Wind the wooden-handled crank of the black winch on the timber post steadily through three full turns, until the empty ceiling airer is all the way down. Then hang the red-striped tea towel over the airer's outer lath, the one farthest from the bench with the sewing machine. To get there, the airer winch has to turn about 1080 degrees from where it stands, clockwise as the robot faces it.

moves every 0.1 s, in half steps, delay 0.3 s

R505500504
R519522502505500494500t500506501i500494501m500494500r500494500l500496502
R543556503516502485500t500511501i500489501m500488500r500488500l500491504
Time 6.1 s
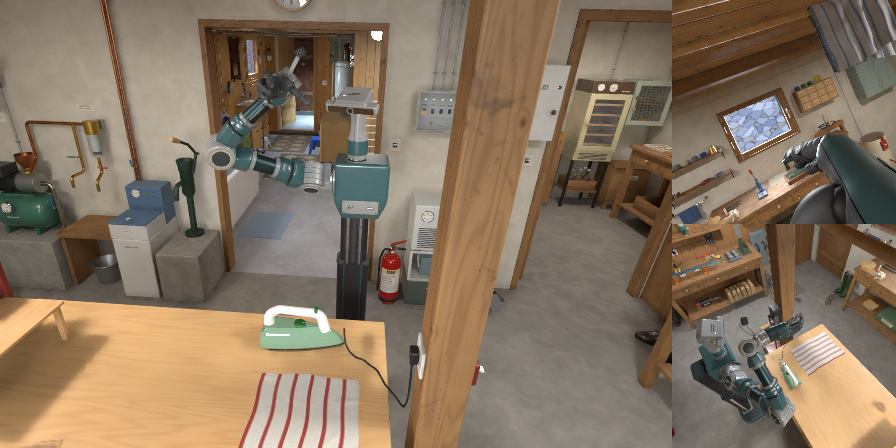C526 R471536509551530420428464441096t515488623i521606624m504606625r487607622l472604602e408590568

R561584503523502480500t500511501i500488501m500488500r500488500
R567592504524502478500t500512500i500488500m500488500r500488500
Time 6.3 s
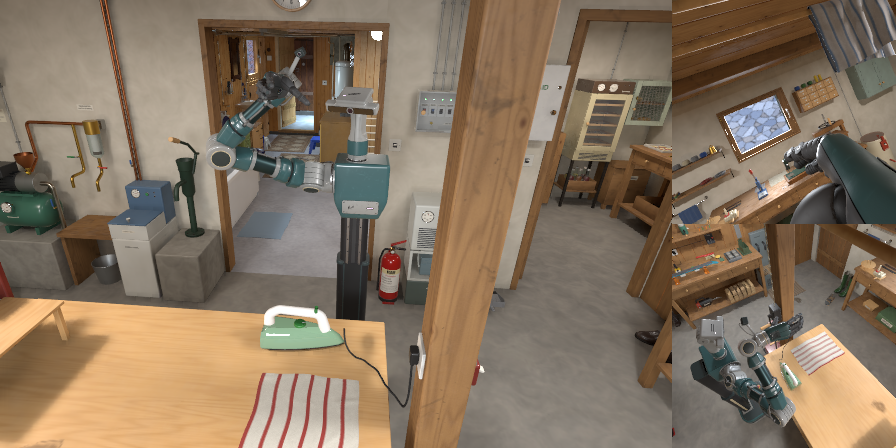C526 R472536510551530420428465441096t515488623i521605624m504606625r487606622l472604602e408590568

R565594503526502479500t500502500i500499500m500499500r500494500l501495503
R563592504526502479500t500513500i500494500m500497500r500495500l501493503
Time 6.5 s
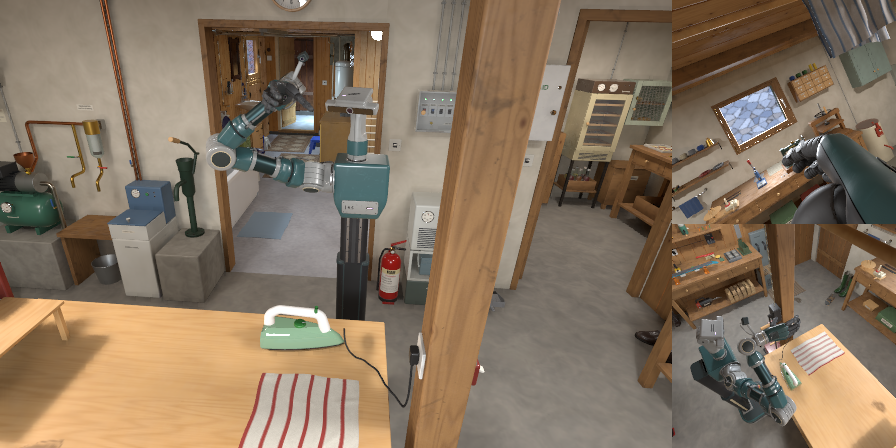C526 R476543510553532421425473439085t515497624i521596626m504597625r487597622l472598605e408590566

R563592504526502479500t500503500i500498500m500497500r500498500
R564590505524502478500t500504500i500496500m500495500r500497500l500496501e518498468
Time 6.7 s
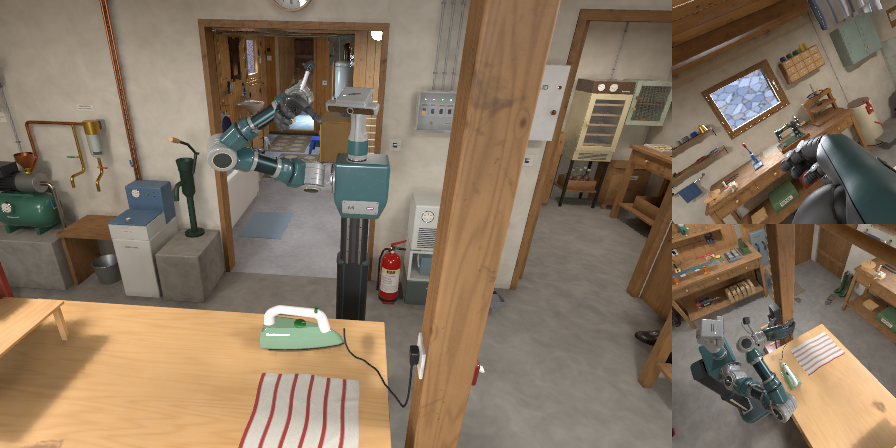C526 R483553510555534424423484438072t515503624i521589626m504591625r488591622l472595606e410590563

R565590503524502478500t500501500i500499500m500499500e517490479
R564590505527500477500t501517499i500492500m500497500e518490482
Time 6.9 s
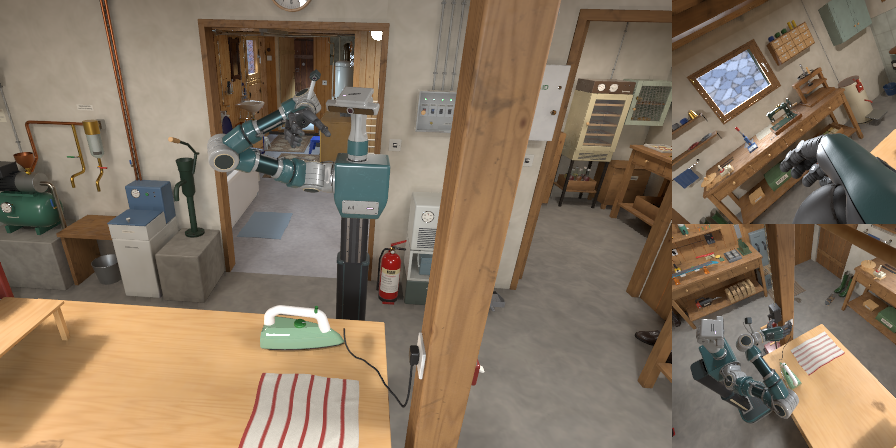C526 R489563510557536426422496437067t515508625i521588626m504591625r488588622l473590609e412589560

R563592504527500477500t500499500i500499500e523498471
R563592504527502477500t500495500
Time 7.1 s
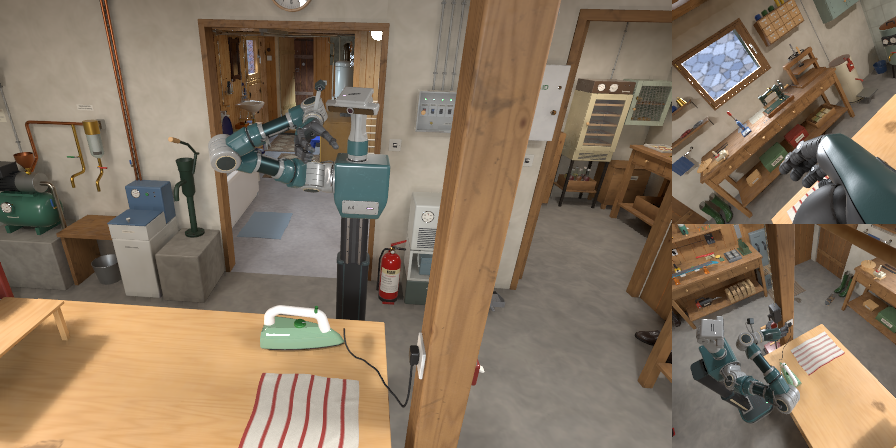C526 R496572510560537429422507438064t515508625i521587626m504588625r488587622l473588609e414589556

R564592502524502478500
R565592503524502478500
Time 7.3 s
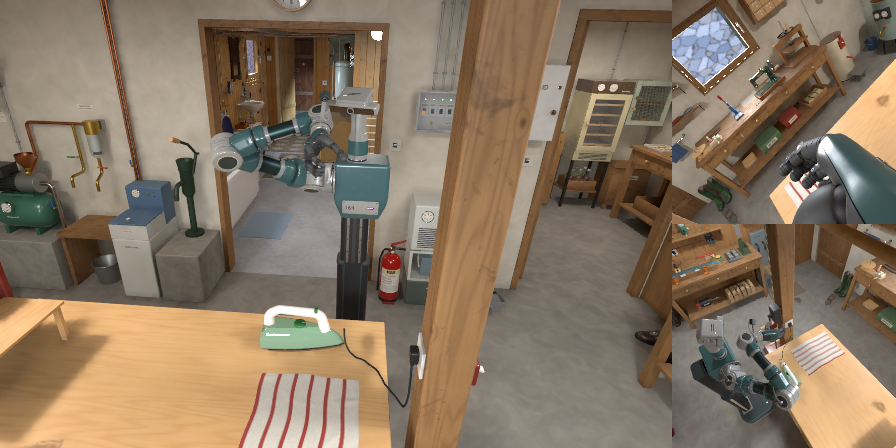C526 R502581510563538432423520440053t516517624i521583626m504587625r488586622l473588609e416587554

R563592504524502478500t500499500
R562592505526502479500
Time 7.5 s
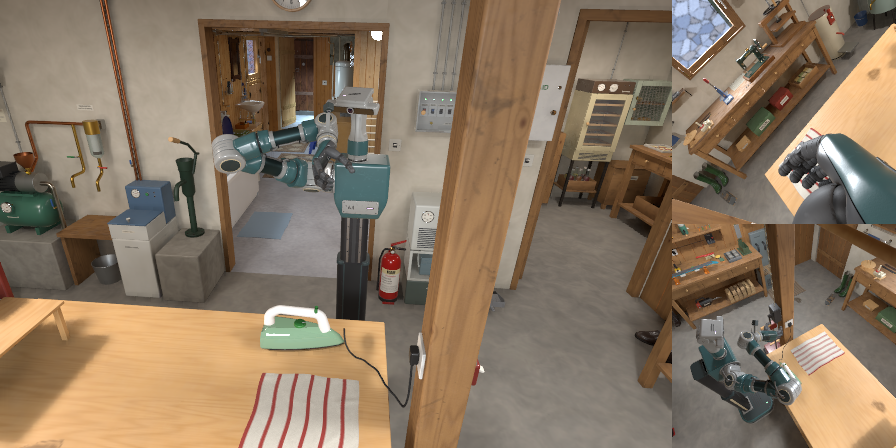C526 R509591510565539435424531442061t515510625i521585626m504586625r488586622l473588609e420587549

R563592504526500479500
R564592505525500476500
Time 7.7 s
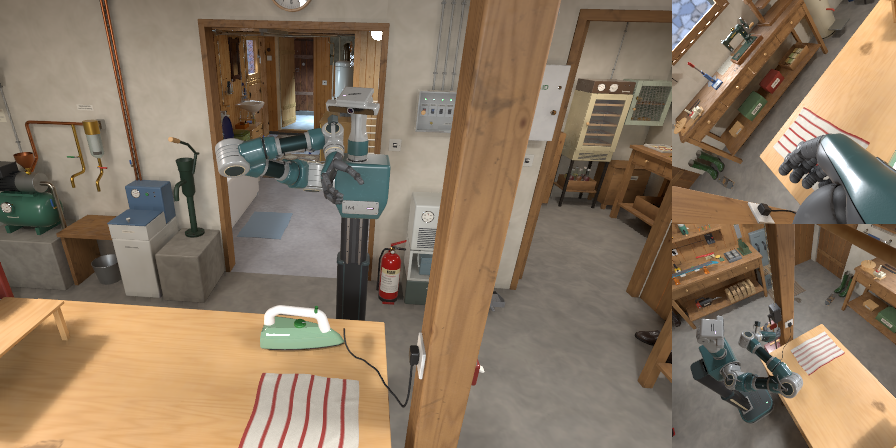C526 R515601510568539438427542446062t515508625i521585626m504586625r488586622l473588609e424589543

R564592505525502476500e538550454
R563592504524502478500
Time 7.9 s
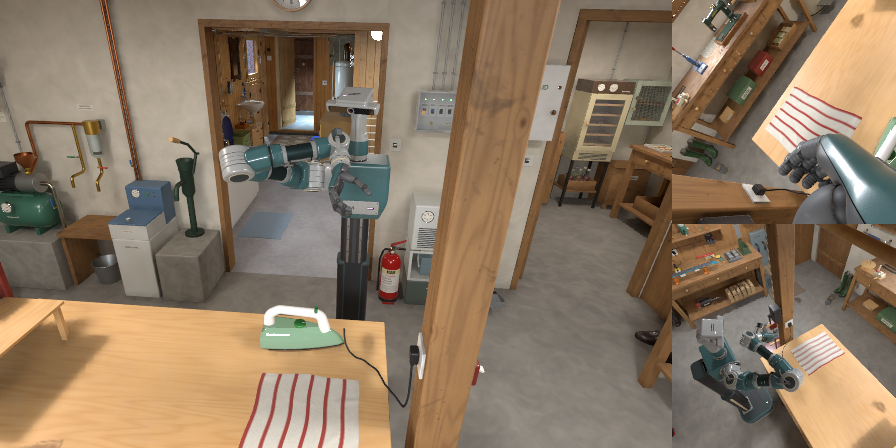C526 R522610510571539441430552450062t515508625i521585626m504586625r488586622l473588609e428592537

R563592504524502478500
R563592504524502478500
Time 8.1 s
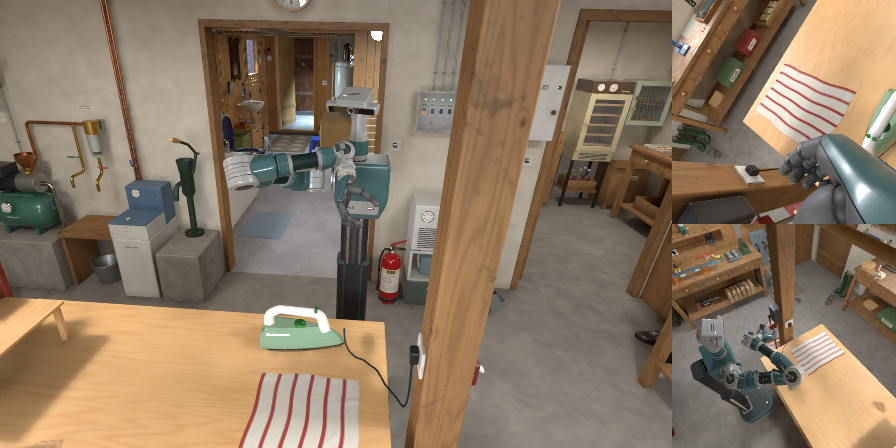C526 R528620510574537444435562455062t515508625i521585626m504586625r488586622l473588609e433597531

R563592504526502479500
R564592505525502476500
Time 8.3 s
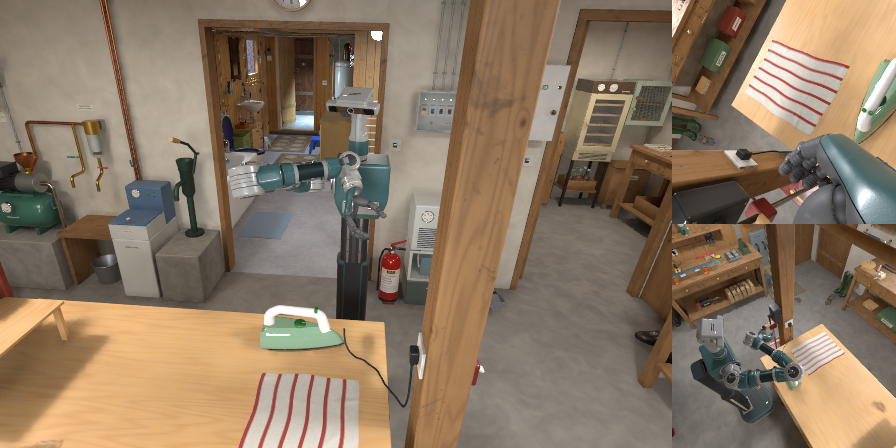C526 R535629510576536446440570461062t515508625i521585626m504586625r488586622l473588609e437602527

R564592505525502476500
R562594505524500478500e525584494
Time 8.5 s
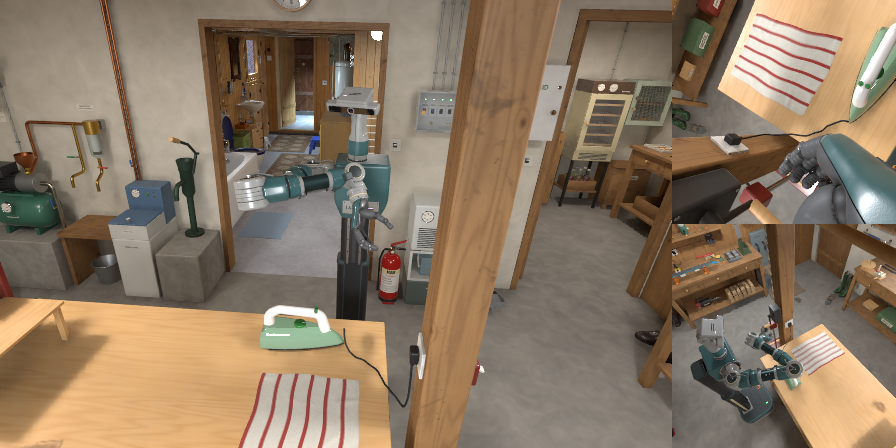C526 R541639510579534449445578468062t515508625i521585626m504586625r488586622l473588609e442609523

R563592504524500478500
R563592504524502478500
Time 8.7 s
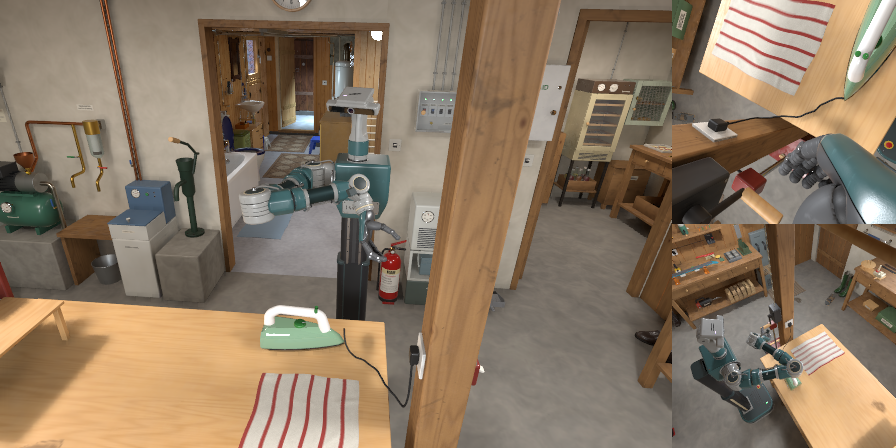C526 R548648510581532451452585476062t515508625i521585626m504585625r488586622l473588609e445618520

R564592502525502476500
R564594502525502476500
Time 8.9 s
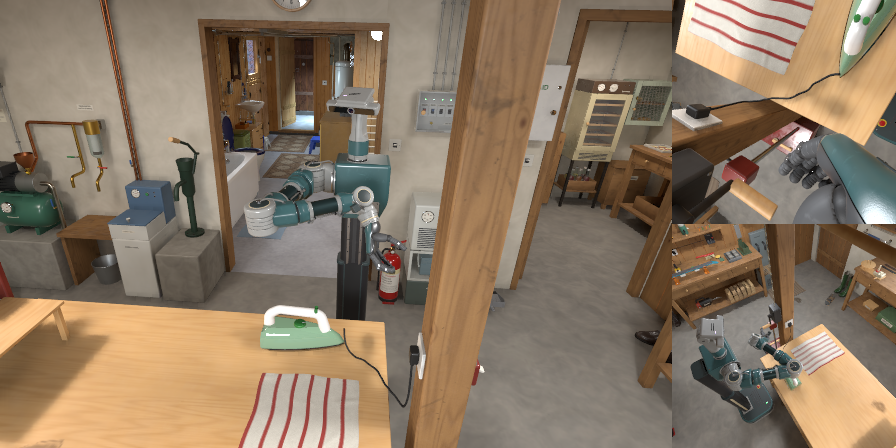C526 R554658510583530453459590483062t515508625i521585626m504585625r488586622l473588609e449627519

R547572503517500484500
R523534502508500493500
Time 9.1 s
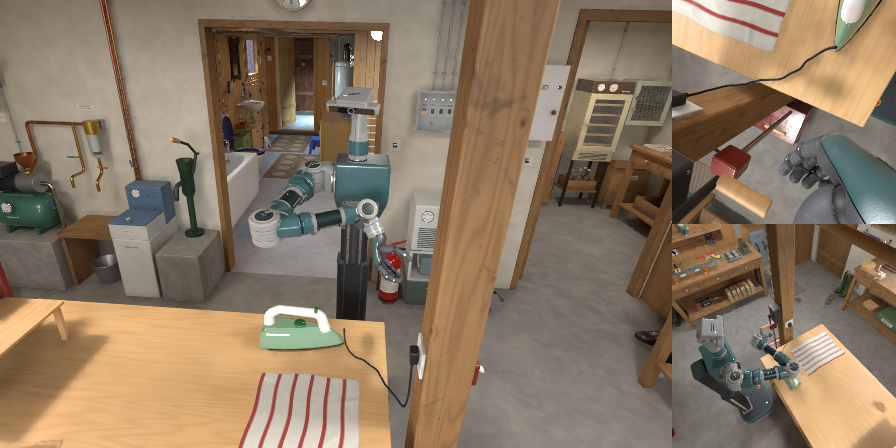C526 R560668510585527455466594492062t515508625i521585626m504585625r488586622l473588609e451636519

hold
hold
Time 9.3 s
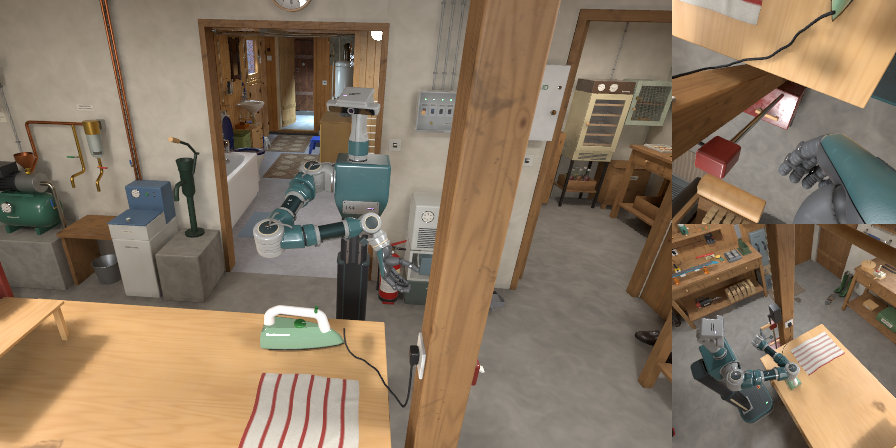C526 R567677510587523457474597500062t515508625i521585626m504585625r488586622l473588609e454646521

hold
hold
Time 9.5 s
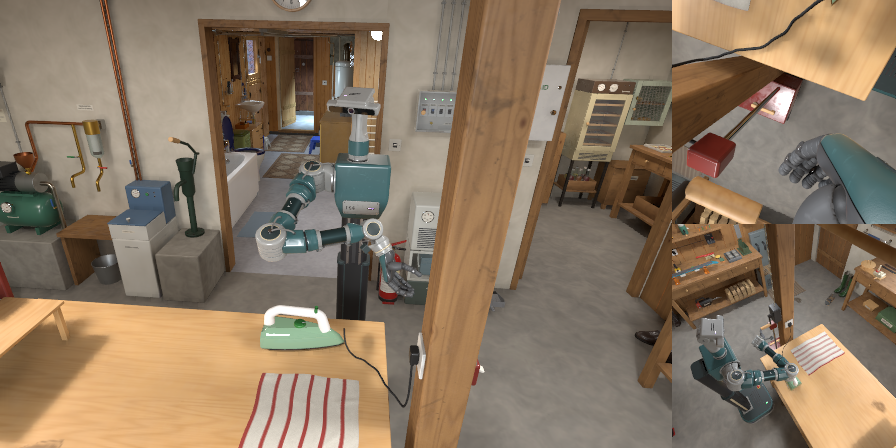C526 R568679510587522457476597502062t515508625i521585626m504585625r488586622l473588609e455650522

hold
R505500503
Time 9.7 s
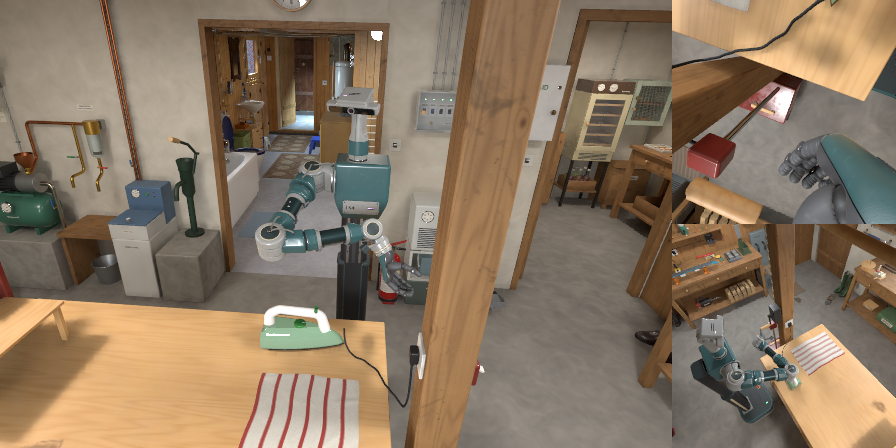C526 R568679510587522457476597502062t515508625i521585626m504585625r488586622l473588609e455650522

hold
hold
hold
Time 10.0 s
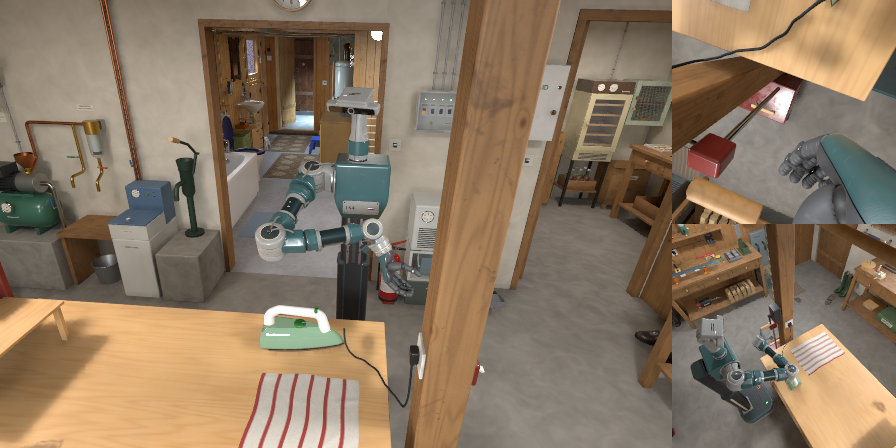C526 R568679510587523457476597502062t515508625i521585626m504585625r488586622l473588609e455650522

R523502480t500502500i500498500m500497500r500497500l500498500e518490491
R545506457t500504500i500499500m500499500
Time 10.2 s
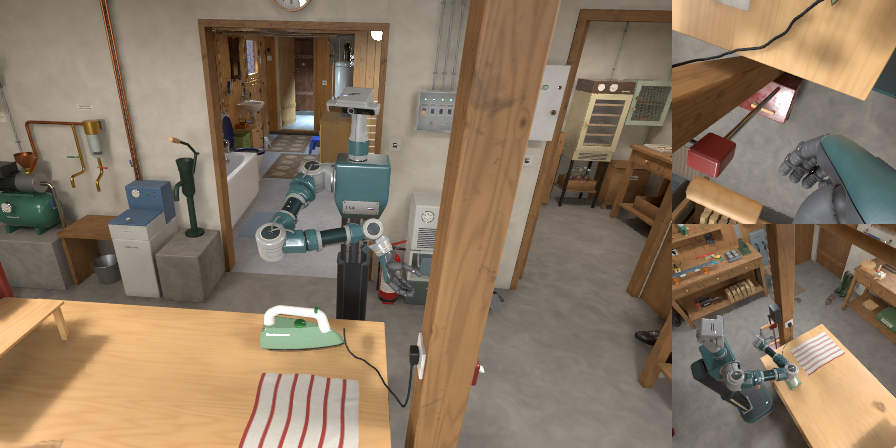C526 R568679510587523457476597501062t515508625i521585626m504585625r488586622l473588609e455650522

R559508446t500514499i500494499m500496499l500498500
R559510451t500501500i500499500m500499500
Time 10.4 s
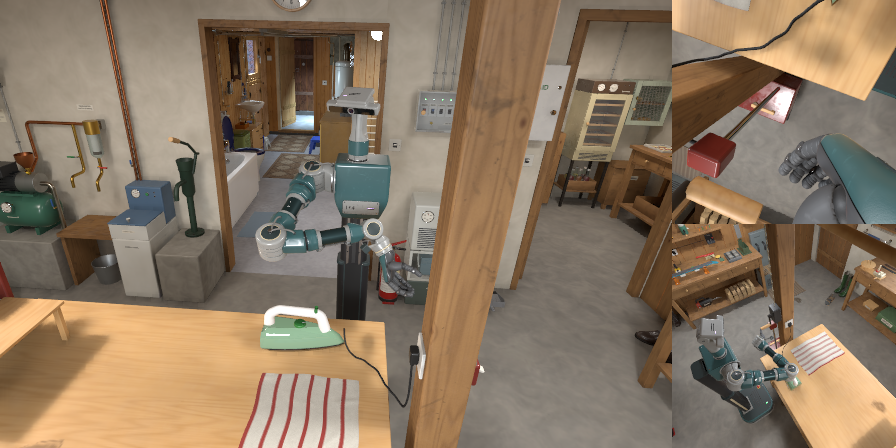C526 R568679510587523457476597502062t515508625i521585626m504585625r488586622l473588609e455650522

R554510462
R552510472
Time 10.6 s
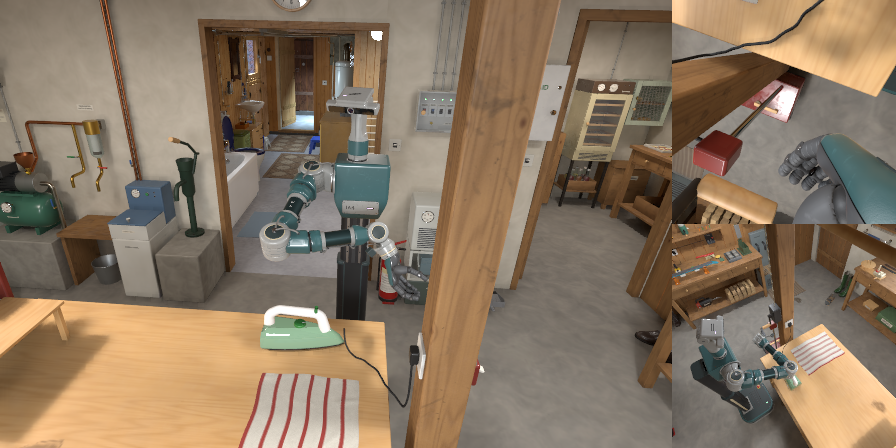C526 R574680505587523457476597502058t515511625i521584626m504584625r488584622l473586609e459649520

R551510478
R553512479
